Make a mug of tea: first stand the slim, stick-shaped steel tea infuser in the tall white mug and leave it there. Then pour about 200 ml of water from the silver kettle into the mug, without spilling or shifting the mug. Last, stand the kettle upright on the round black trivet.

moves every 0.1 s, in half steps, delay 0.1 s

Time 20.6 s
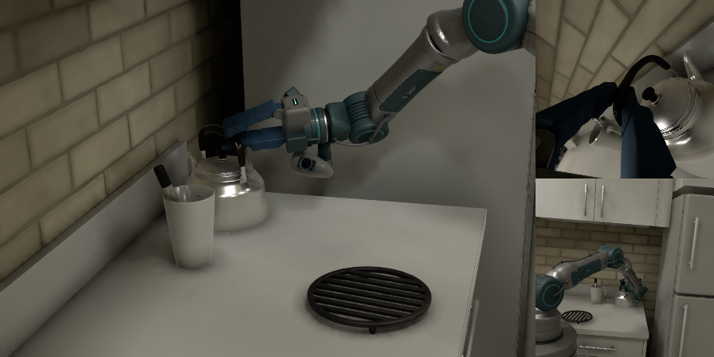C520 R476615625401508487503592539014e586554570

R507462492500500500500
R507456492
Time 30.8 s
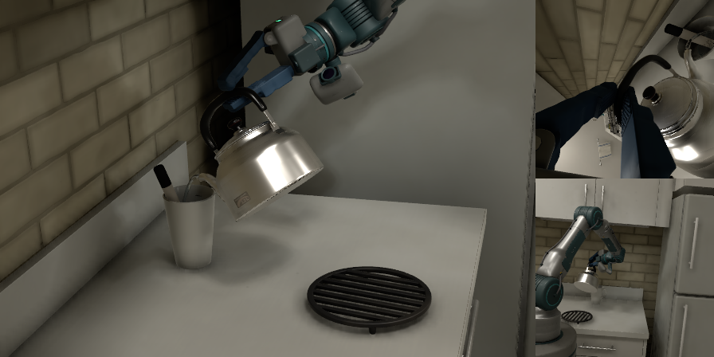C520 R482582565422538451543590501014e593509541

hold
hold
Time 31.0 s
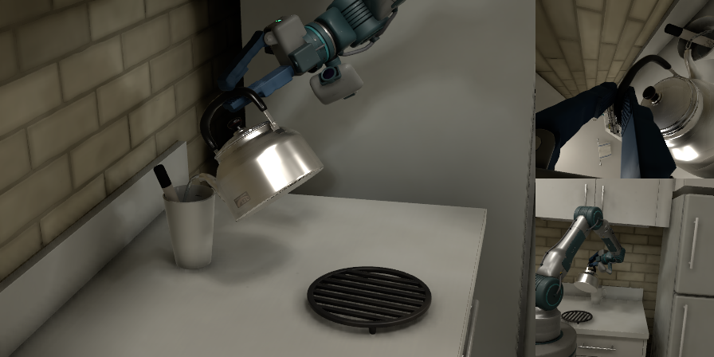C520 R482582565422538451543590501014e593509541

hold
hold
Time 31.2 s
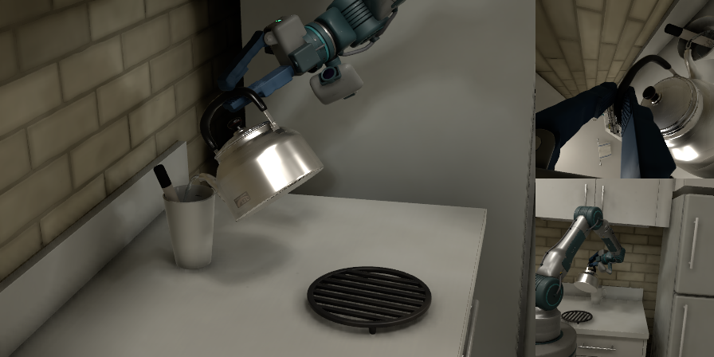C520 R482582565422538451543590501014e593509541

hold
hold
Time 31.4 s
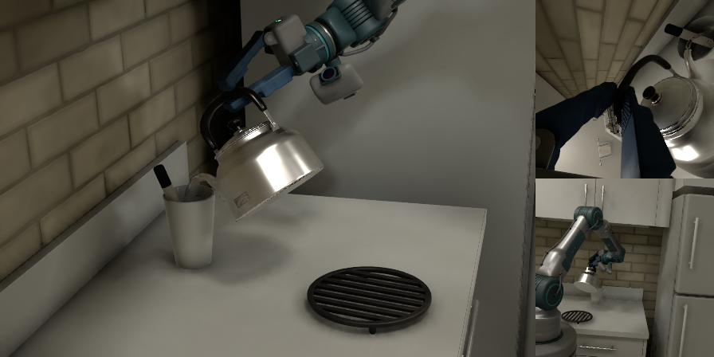C520 R482582565422538451543590501014e593509541

hold
hold
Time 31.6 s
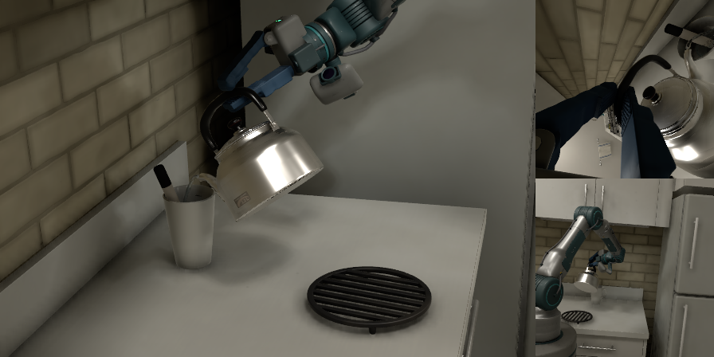C520 R482582565422538451543590501014e593509541

hold
hold
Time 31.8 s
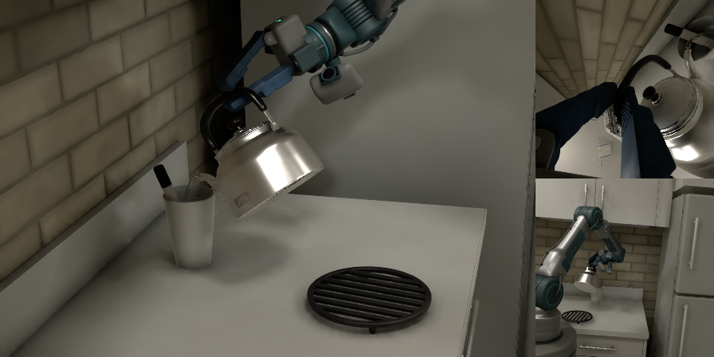C520 R482582565422538451543590501014e593509541

hold
hold
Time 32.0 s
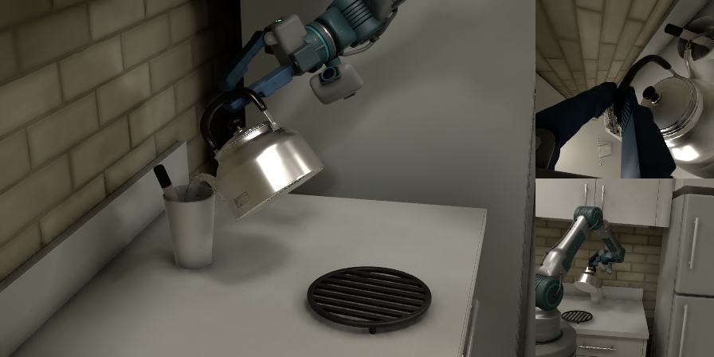C520 R482582565422538451543590501014e593509541

hold
hold
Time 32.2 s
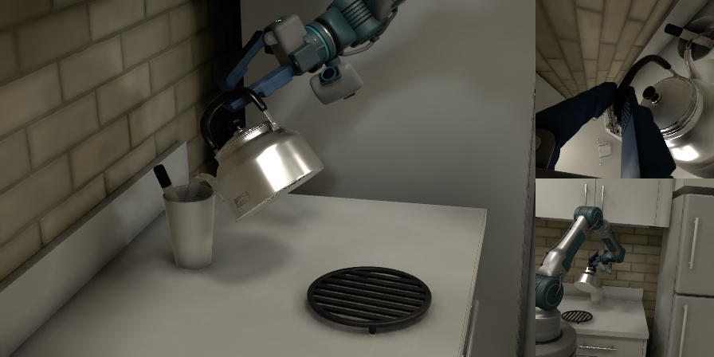C520 R482582565422538451543590501014e593509541

hold
hold
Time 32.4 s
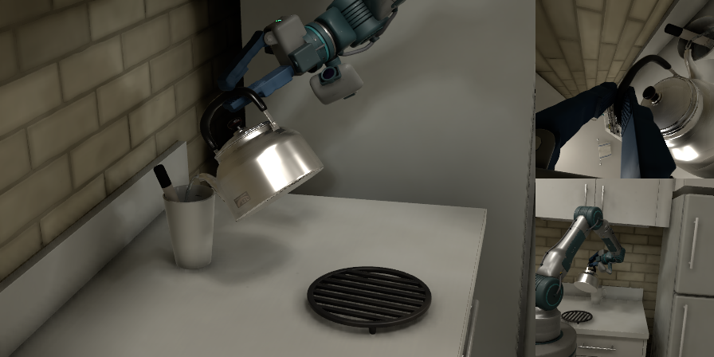C520 R482582565422538451543590501014e593509541

hold
hold
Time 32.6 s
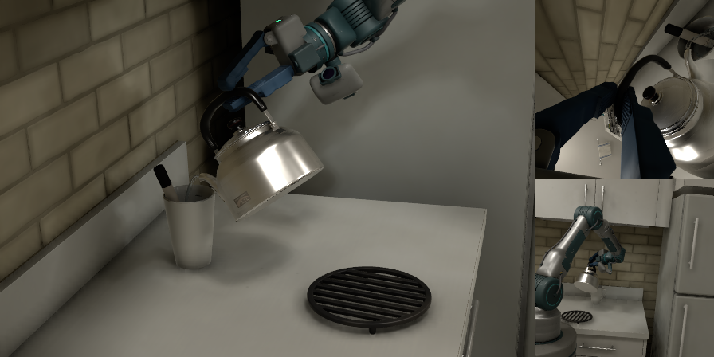C520 R482582565422538451543590501014e593509541

hold
hold
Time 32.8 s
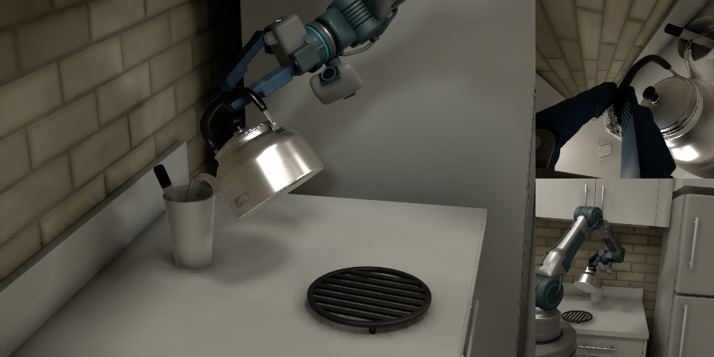C520 R482582565422538451543590501014e593509541

hold
hold
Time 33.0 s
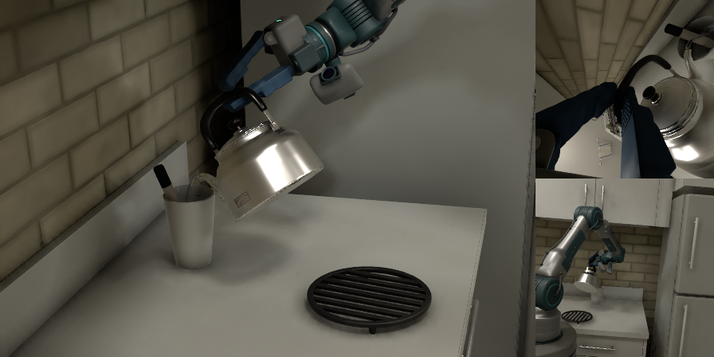C520 R482582565422538451543590501014e593509541

hold
hold
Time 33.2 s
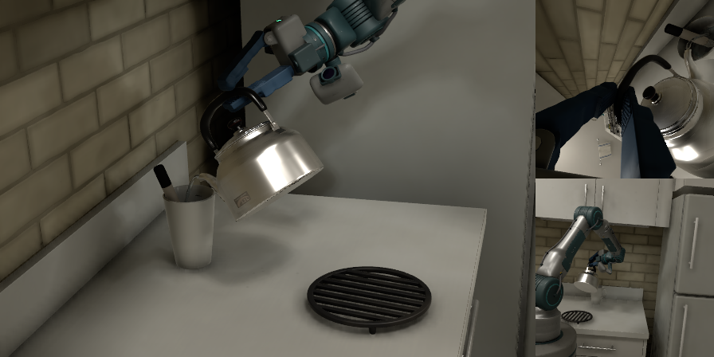C520 R482582565422538451543590501014e593509541

hold
R505496496502500501500
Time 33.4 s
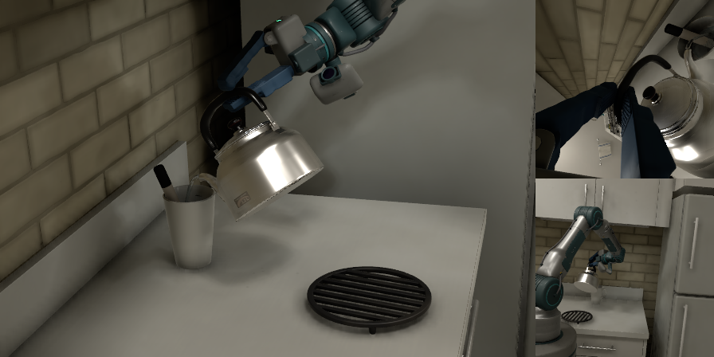C520 R482582565422538451543590501014e593509541

R508498493503500504500
R513500489506500510500
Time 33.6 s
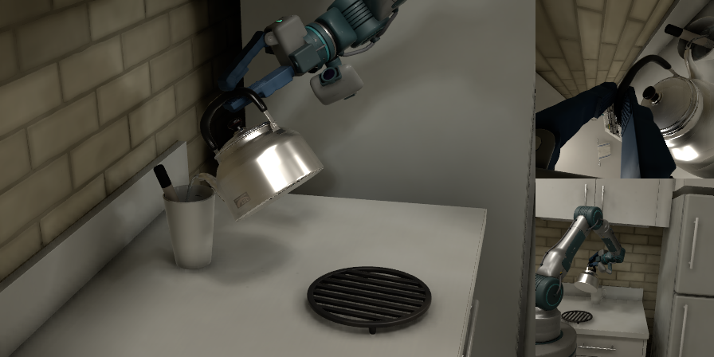C520 R483582565421538451542591502014e593509540

R519504486508500514500
R527504481512498516500
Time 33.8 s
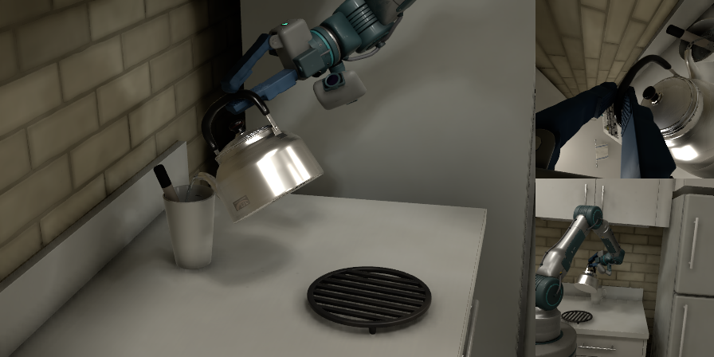C520 R484583564419535452537593504014e594508540

R533502477514498517500
R538500473514500517500
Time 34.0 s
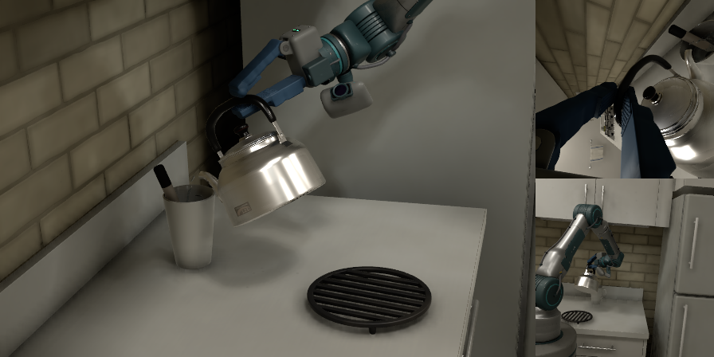C520 R486584562417531454531595509014e595507539

R543500469513500518500
R546498466512496516500
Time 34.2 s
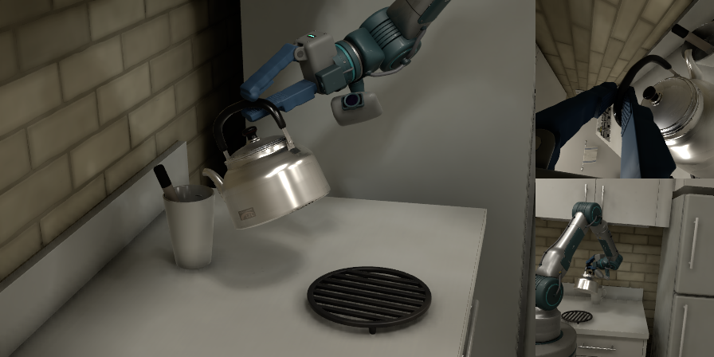C520 R490585560415528456524596514014e597505538

R552500465510494515500
R559504464510490515500
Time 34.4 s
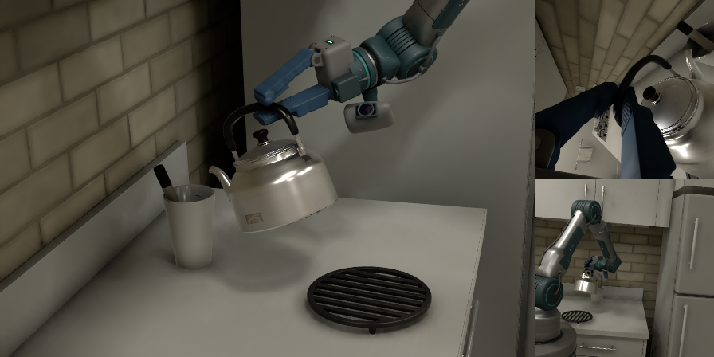C520 R495585556414525456518597518014e599503537

R564514462507486516500
R571522464507480516500
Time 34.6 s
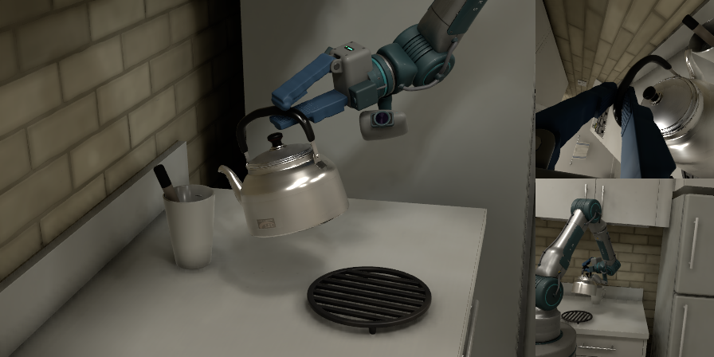C520 R501586553414521454512597522014e601502537

R573530463506476515500
R577534465506474515500
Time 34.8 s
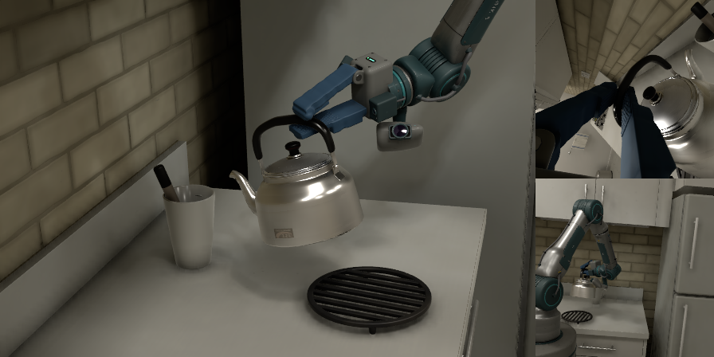C520 R509589549416517449504597525014e602502539

R578536463506474515500
R578536463507474516500
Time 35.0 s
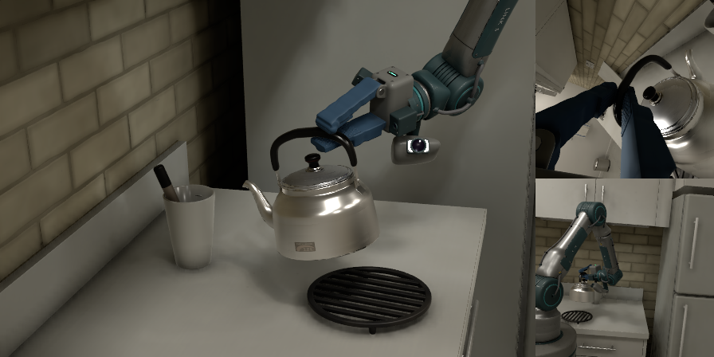C520 R516593546420514442497596527014e602504542

R576534462506474515500
R570532465506476515500
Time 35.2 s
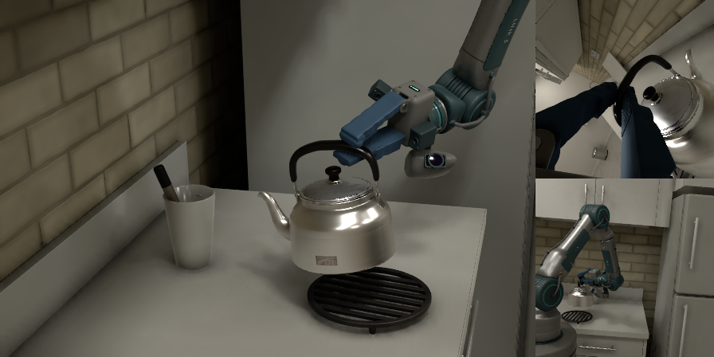C520 R524597542425511435489595529014e602507546

R561526472505480512500
R544520479504484509500
